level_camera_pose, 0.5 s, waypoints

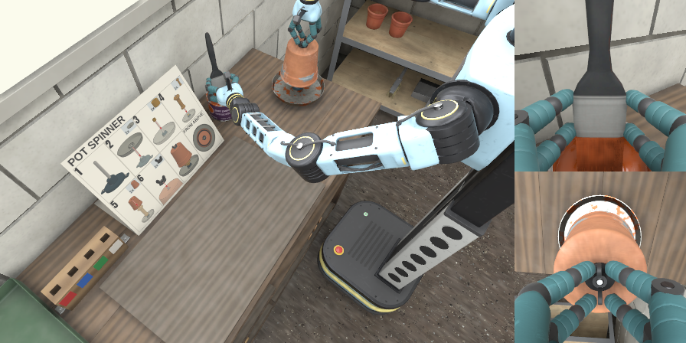R 148 701 952, 0 100 0, -88 0 47, 8, tips 18 -12 131, 19 12 131, -19 12 131, -19 -11 131. L -135 804 859, -44 25 87, 89 0 45, 44, tips 19 30 130, 19 -31 131, -19 -31 131, -19 30 131. Base. Camera 935, -1 85 53, 100 1 0
R537675488500600500412500547008t500500500i500500500m500500500r500500500 L466701465456525587589500545044t500500500i500500500m500500500r500500500 B500500500

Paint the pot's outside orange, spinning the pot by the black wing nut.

R537675488500600500413500549000t500509497i500488496m500487495r500512495 L465691467457524587589500545029t500476492i500538484m500538484r500464485
